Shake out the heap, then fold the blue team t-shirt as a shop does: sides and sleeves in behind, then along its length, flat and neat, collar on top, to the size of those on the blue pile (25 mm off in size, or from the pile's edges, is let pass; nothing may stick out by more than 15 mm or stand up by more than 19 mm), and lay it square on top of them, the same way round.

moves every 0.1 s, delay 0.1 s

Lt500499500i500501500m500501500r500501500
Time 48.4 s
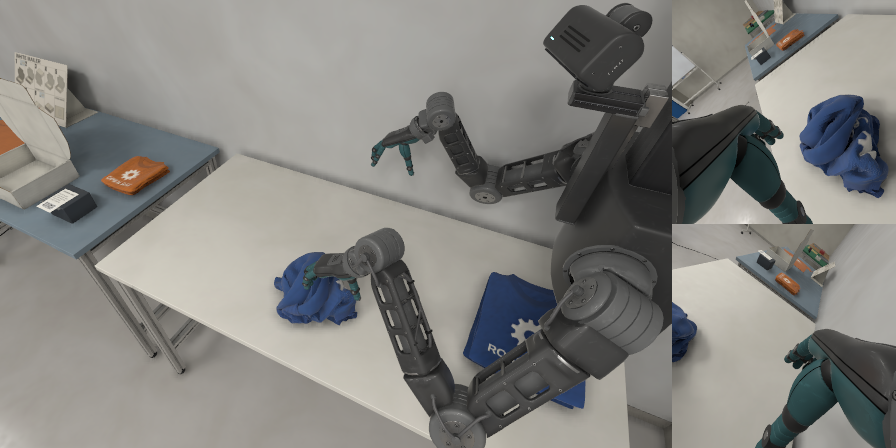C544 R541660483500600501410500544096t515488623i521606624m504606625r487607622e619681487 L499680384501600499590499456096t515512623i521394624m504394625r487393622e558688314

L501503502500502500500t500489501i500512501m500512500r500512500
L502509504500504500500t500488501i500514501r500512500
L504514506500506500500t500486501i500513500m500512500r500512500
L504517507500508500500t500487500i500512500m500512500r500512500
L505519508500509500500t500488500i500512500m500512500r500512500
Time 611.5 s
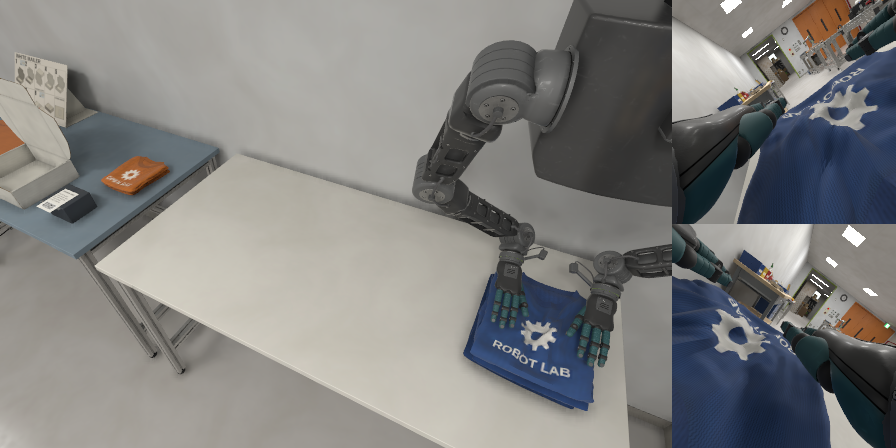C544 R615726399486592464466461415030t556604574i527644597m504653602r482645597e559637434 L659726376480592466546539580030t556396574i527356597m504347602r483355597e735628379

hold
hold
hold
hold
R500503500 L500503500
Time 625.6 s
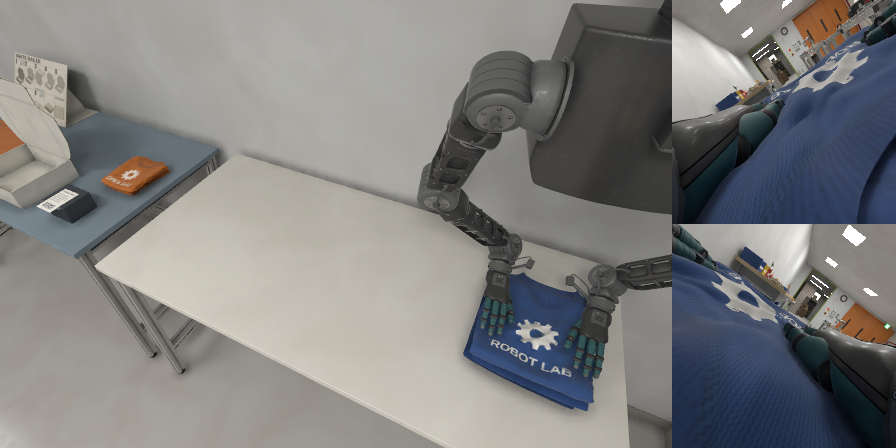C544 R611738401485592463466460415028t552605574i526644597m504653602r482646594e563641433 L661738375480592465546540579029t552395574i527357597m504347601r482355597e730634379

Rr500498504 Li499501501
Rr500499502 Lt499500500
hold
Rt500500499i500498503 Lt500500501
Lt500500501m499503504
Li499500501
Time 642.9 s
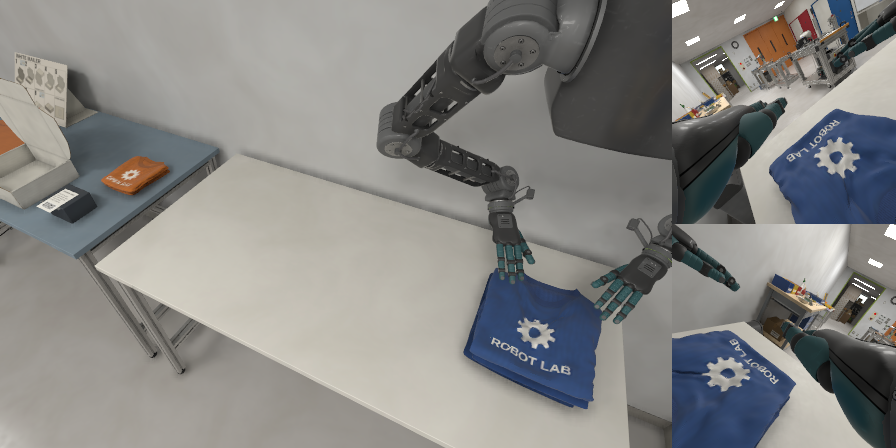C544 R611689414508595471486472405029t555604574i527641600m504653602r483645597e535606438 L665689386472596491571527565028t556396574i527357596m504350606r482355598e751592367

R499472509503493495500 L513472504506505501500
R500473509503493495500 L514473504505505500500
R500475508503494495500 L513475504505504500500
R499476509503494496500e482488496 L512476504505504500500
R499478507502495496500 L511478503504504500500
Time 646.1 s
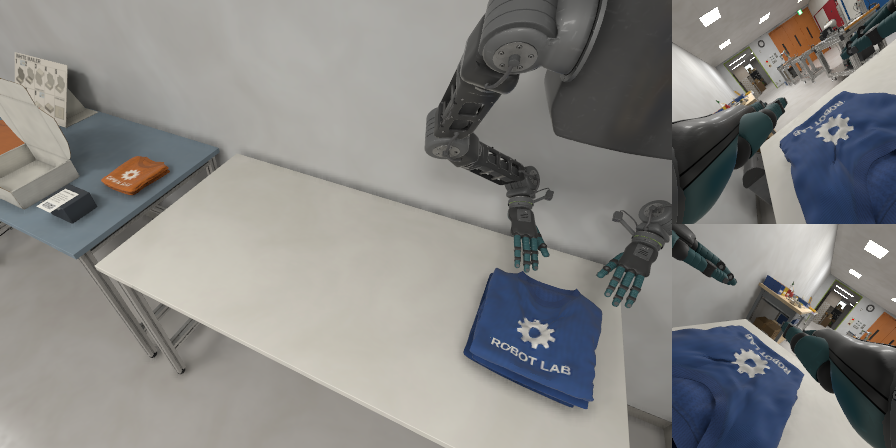C544 R628700425494593464479463409029t555604575i527641600m504653602r483645597e567611443 L677699400476593473558536573028t556396574i527357596m504350606r482355598e742598382

R505510501 L500510502498497500500
R502504500500501501500
L500501500
L501500500
hold
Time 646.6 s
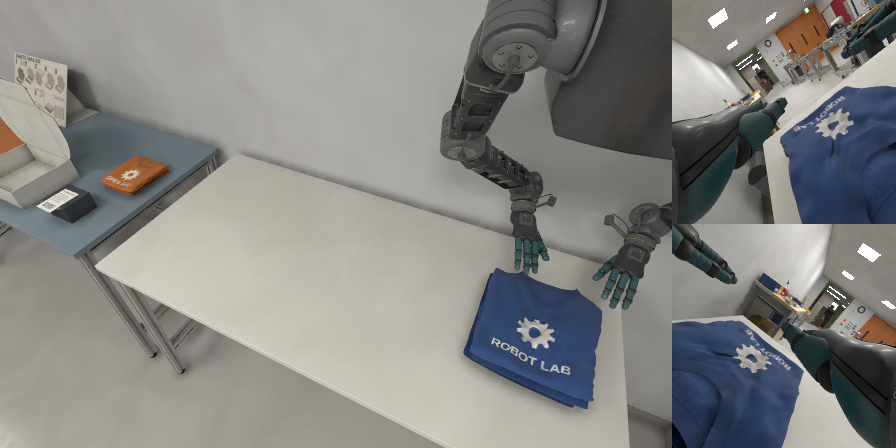C544 R629702426491593464478463410029t555604575i527641600m504653602r483645597e573611443 L678702401477593471556537574028t556396574i527357596m504350606r482355598e740600384

hold
R500501500
R500505500e501506497 L500504500e499506498
R500511500e500513497 L500511500e499513498
R500518499e501519499 L500519499e499519500
R500524500e504521499 L500525501e497523502
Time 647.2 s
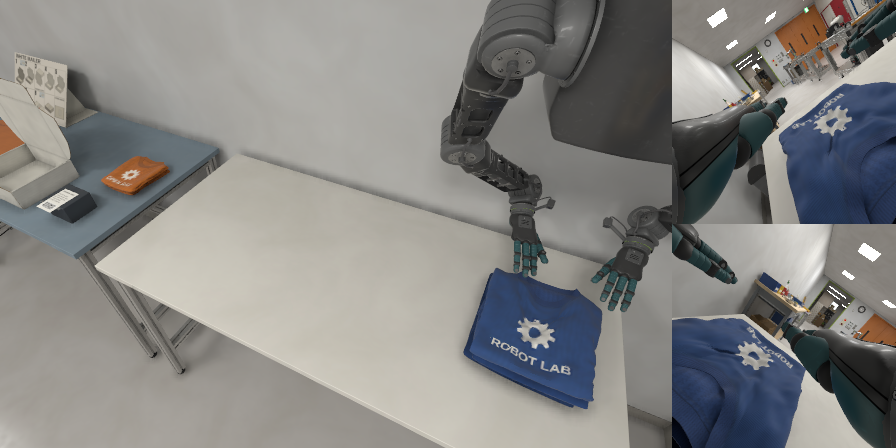C544 R629707426491593464478462410029t555604575i527642600m504653602r483645597e573615442 L678707401477593471556537574028t556396574i527357596m504350606r482355598e739605384

R500525501e504521499 L500525501e497523502
R500522500e502521500 L499521500e499521500
R500521500e501520500 L500520500e500521500
R501520500e500520500 L500520500e500520500
R500520500e500520500 L500520500e500520501
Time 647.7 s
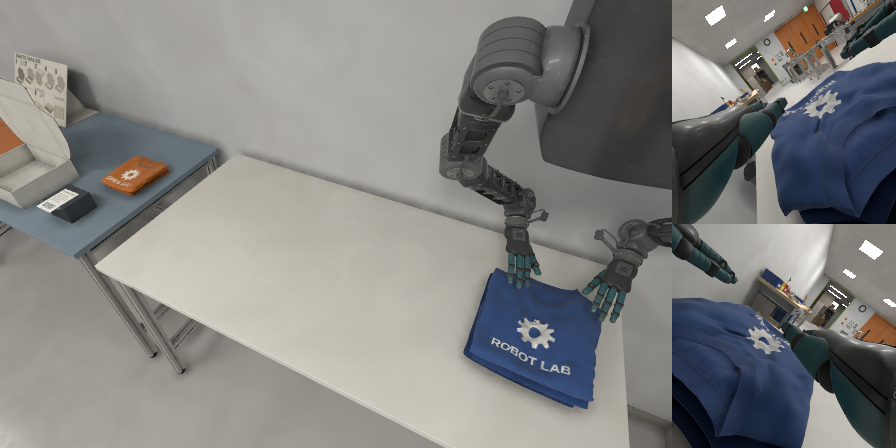C544 R629719426491593464478463410029t555604575i527642600m504653602r483645597e574626441 L678719401477593471556537574028t556396574i527357596m504350606r482355598e738616384

R500519500e500520501 L500519500e500520500
R500518500e499520501 L500519500e501520500
R500517500e497520501 L500517500e502519499
R500513500e494519502 L500512500e505516499
hold
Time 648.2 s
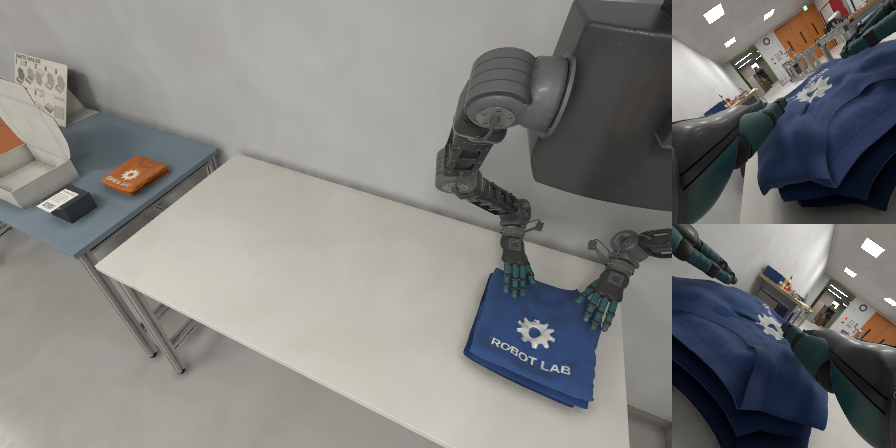C544 R629728426491593464478463410029t555604574i527642599m504653602r483645597e573637442 L677728401477593471556537574028t556396574i527357596m504350606r482355598e739626384

L500501500
hold
hold
hold
R500502500 L501503500
R500504500 L501505500
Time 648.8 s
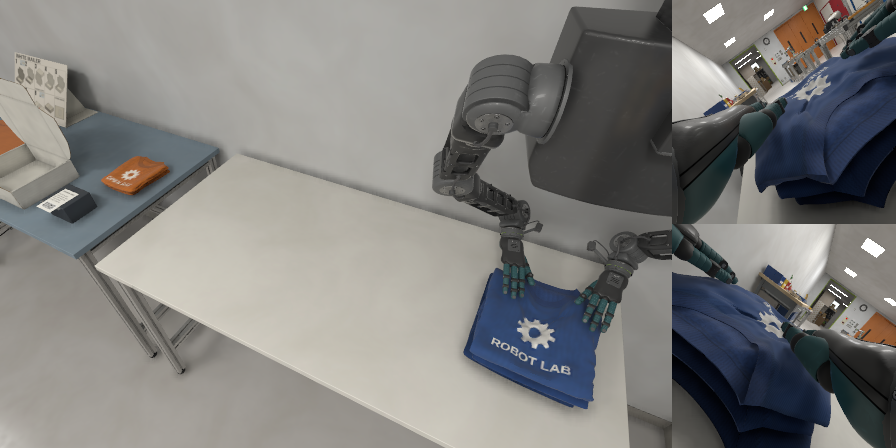C544 R629728426491593464478463410029t555604574i527642599m504653602r483645597e573637442 L677728401477593471556537574028t556396574i527357596m504350606r482355598e739627384

R500506500 L500506500
R500507500 L500506500
R500508500 L500507500
R500509500 L499508500
R499509501 L498509501
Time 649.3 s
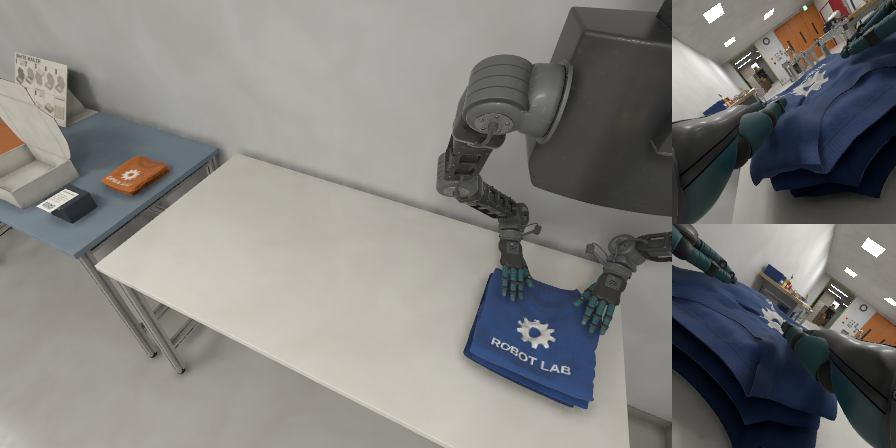C544 R629731426491593464478463410029t555604575i527642599m504653602r483645597e576638441 L678731401477593471556537574028t556396574i527357596m504350606r482355598e738628384

R499509502 L499510502
R499509502 L498509502m500501500
R499509502i500502497 L498509502m500496495
R498508502 L497508502m500500498
R498507502 L498507503500500499500i501500501m500496493
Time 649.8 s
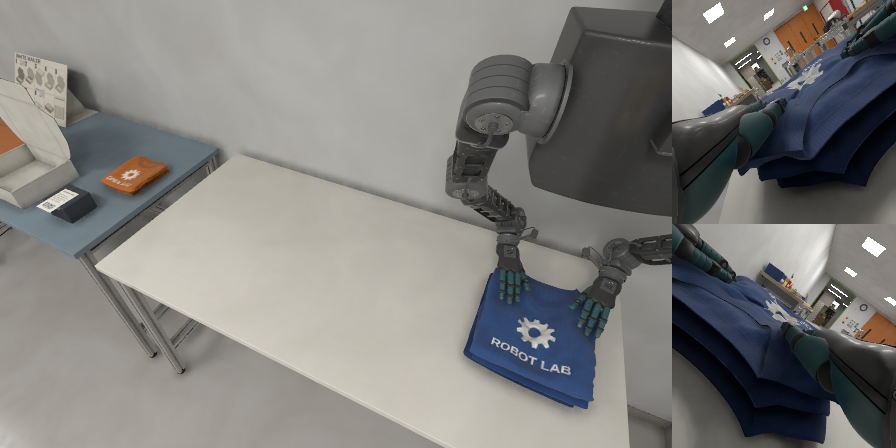C544 R628736426491593463478462410029t555604574i527642599m504654601r483645597e582638439 L677736402476593470556538574029t556396574i526356595m504348604r482355598e732631386

R498505502 L498505503i501501502m501499497
R498503503i500502496r499498502 L497504503i501502503m501499496
R497502504m499498503r499498503 L497503503i501503504m502499496
R496502504i500502497r499497503 L498502504m502499496
R496502504i500502496m499497504r499497504 L498502505i501504505m502500498
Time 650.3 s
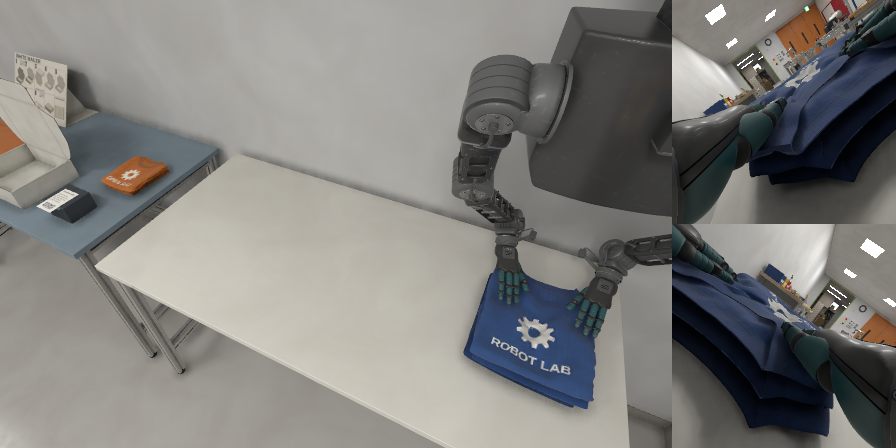C544 R628738427491592463478462410031t555604574i527643597m505655600r483647595e584638439 L676737402476592469556539574032t555396574i526354594m504344597r482355597e731632388

R496502505i499502496m499496504r498496504 L497502505m501499498
R495502505i499502495r498496505 L497501505i502504505
R495502506i499503494m499496504 L497501506i502505505m501500501
R495502506i500504492r498496505 L497501506i502504504m501501503
R496502505i500504491m499496505r498495505 L497502505i502505505
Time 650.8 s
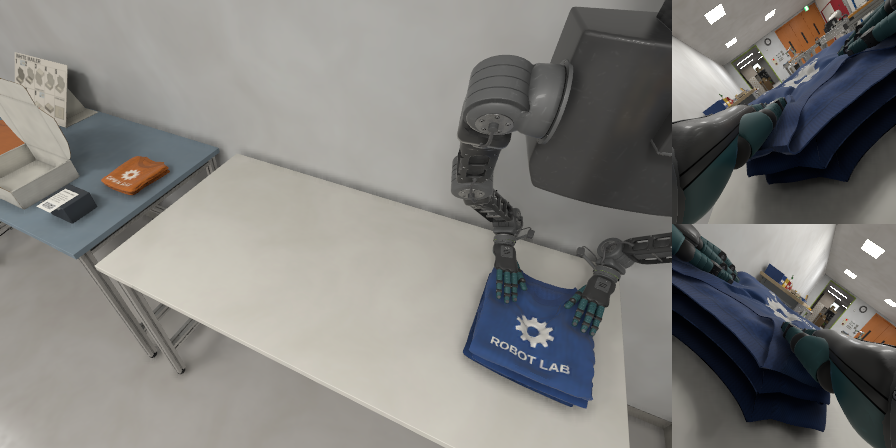C544 R627738428491592463479461410031t555604574i527645595m505655600r483646596e584637439 L675737404476592470556538574032t555396574i527355595m505343595r482355597e729633389

R496502504i500504491 L498502505m500502504
R496502504i500499501m498495505r498495505 L498501505i501505506m500504506
R496502505i500495508m498495505 L498501506m500506508
R496502504m498495505r498495506 L498502505i501506506m501507508r501501501
R497502503m498495506 Lm501506508
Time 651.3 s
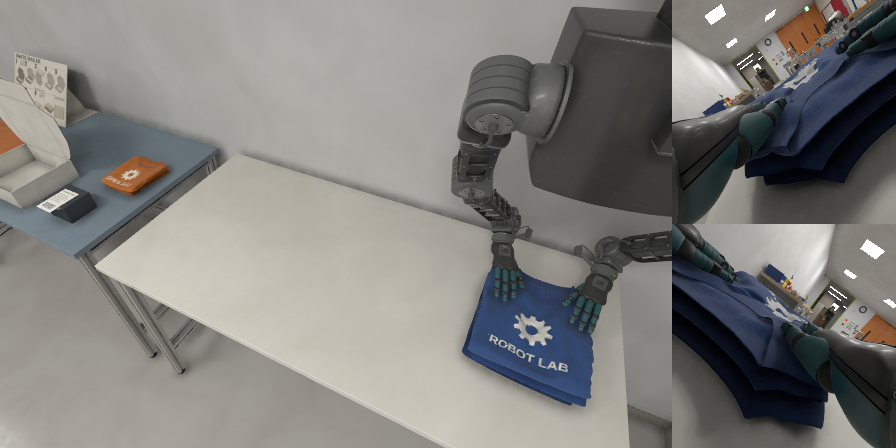C544 R626738429491592462479461410031t555604574i527645594m505654601r483646596e584637439 L674737405476592469555539574031t555396574i527356596m504344599r482355597e728633390

Rr498494506 Lm501506508
Rr497494506 Li502505505m502507508
Lr500501501
Rm497495506
Ri500499502
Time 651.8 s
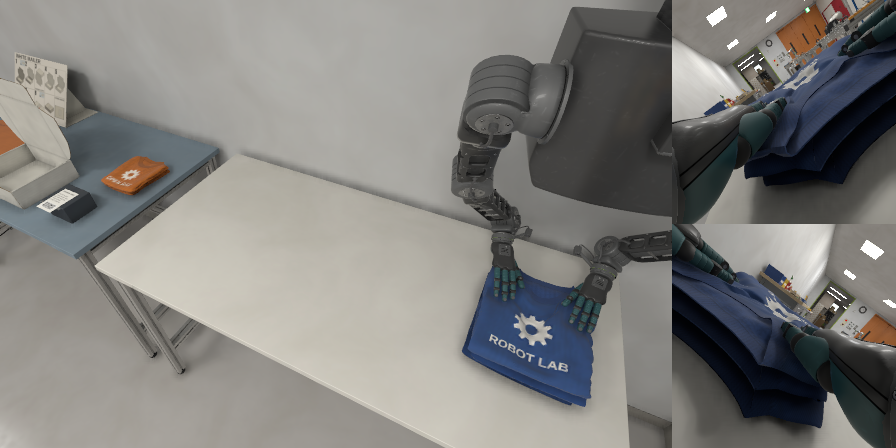C544 R626737429491592462479461410030t555604574i527644596m505654601r482645597e584637440 L674737405476592469555539573030t555396574i527357597m504346601r483355597e728633390

Rm497494506 Li501504505m502507507
hold
Li501504504m503507507
hold
Lm503507507
Ri499499500 Li501503504r500500501
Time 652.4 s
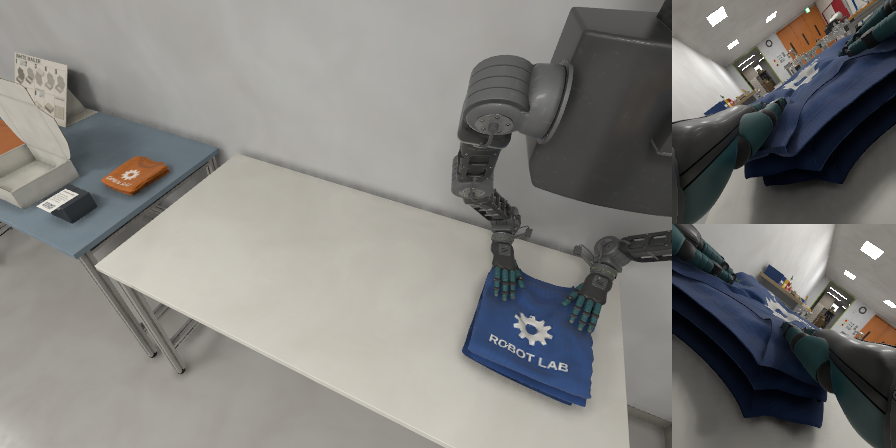C544 R626737429491592462479461410030t555604574i527644597m504653602r482645597e584637440 L674737405476592469555540573030t555396574i527357597m504346601r483356598e728633390

Lm503507508
Rm498495505
Lm502508508r500499499
Lr500499498
Rr499495506 Li500503503
Lm503508508r499499498
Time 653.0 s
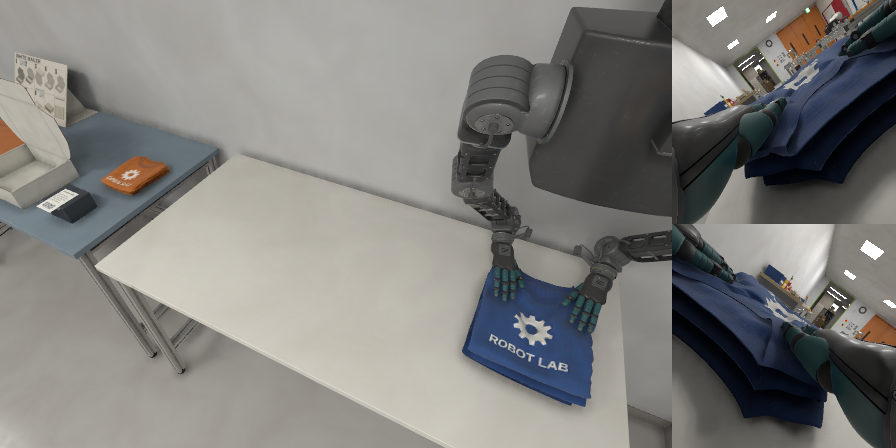C544 R626737429491592462479461410030t555604574i526643596m504653602r482645597e584637440 L674737405476592469555540573030t555396574i527357597m504346601r483355598e728633390

Ri500500501 Lr499499498
Rr498494506
Lm503508509r500499497
Ri500499501 Lr500498496
Rr498495505 Lr500497495
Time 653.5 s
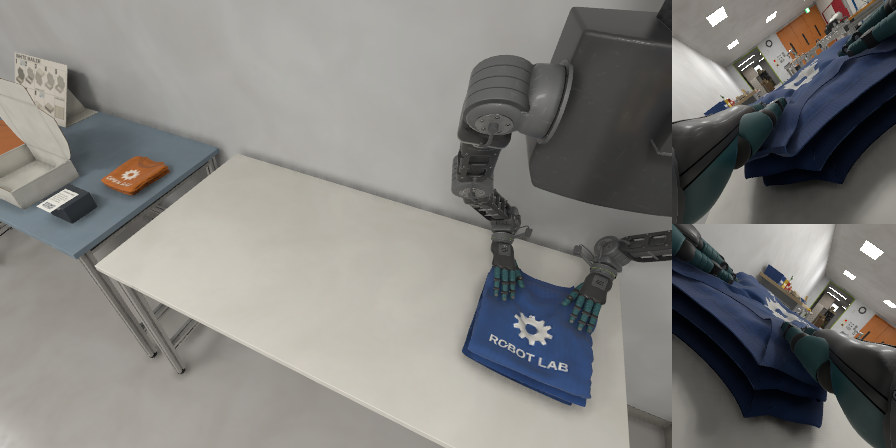C544 R626737430491592462479461410030t555604574i527644597m504653602r482645598e584637440 L674737405476592468555540573030t555396574i527357597m504346601r482356599e728633390

Lr500497494
Lr500497494
Lr499496492
Li501503503r499495490
Lr500499497
Lr500502503
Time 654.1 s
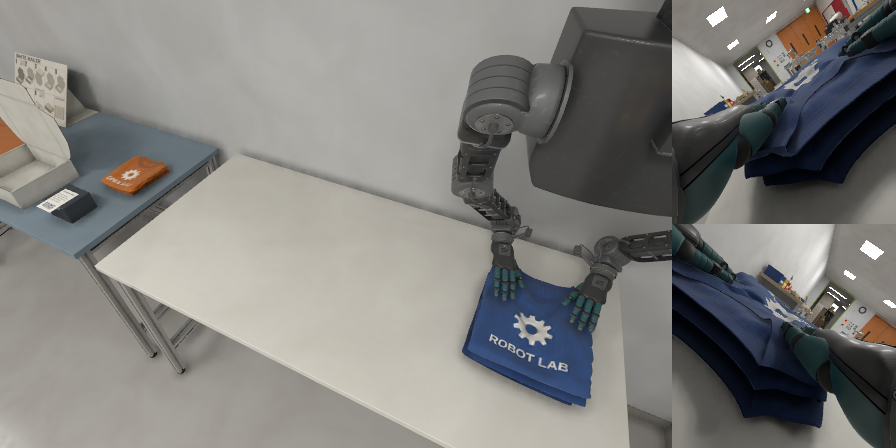C544 R626737430491592462479461410030t555604574i527643597m504653602r482645598e584637440 L674737405476592468555540573030t555396574i527357597m504346602r482352592e728633390

Rm499495506 Lr501506509
Ri501499500 Lm503509509r500502504
Lr500501502
hold
Li501502503r500501501
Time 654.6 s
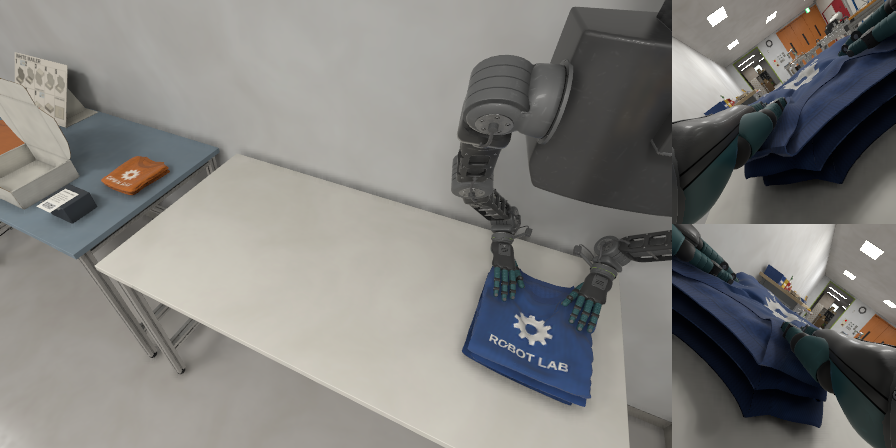C544 R626737430491592462479461410030t555604574i527643596m504653602r482645598e584637440 L674737405476592468555540573030t555396574i527357597m504347602r482354596e728633390

Ri499500501
Rm498495505
hold
Rr498495505 Li500502502
Li500502501
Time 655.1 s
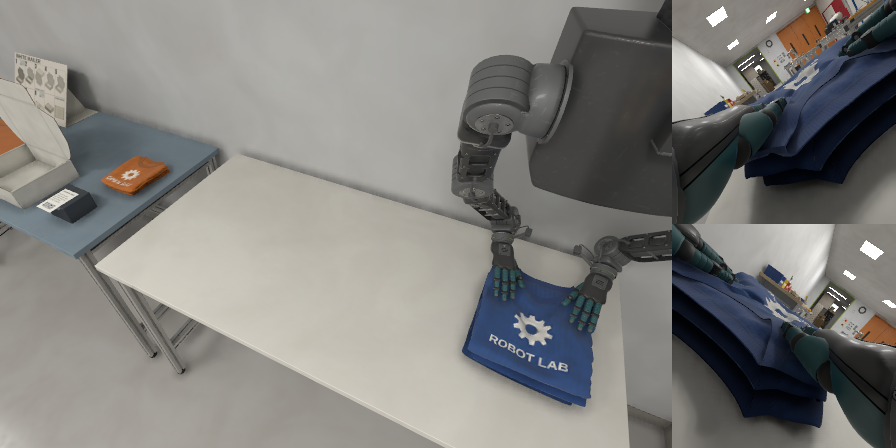C544 R626737430491592462479461410030t555604574i527643597m504653602r482645598e584637440 L674737405476592468555540573030t555396574i527356597m504347602r482355597e728633390

Li500503502
hold
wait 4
Li501502503m503509508
Rm499496505
hold
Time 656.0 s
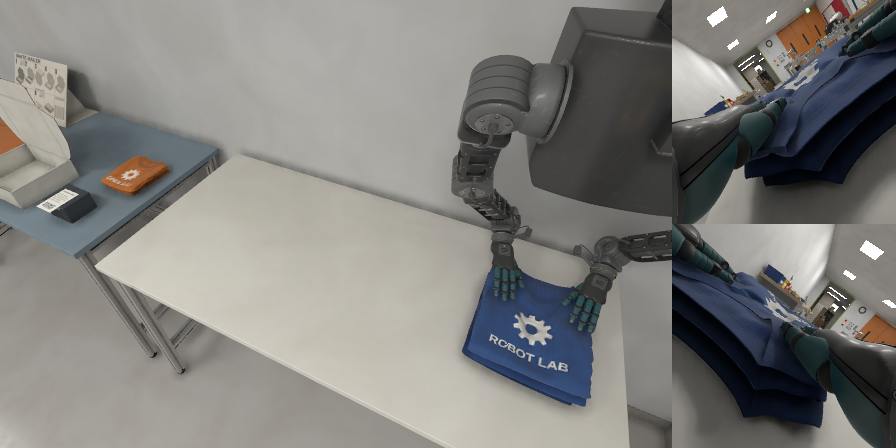C544 R626737430491592462479461410030t555604574i527643597m504653602r482645597e584637440 L674737405476592468555540573030t555396574i527357597m504347601r482355597e728633390

hold
Rr498495505 Lm503509509
Rm498495504
hold
Li500502503
Lm503509510
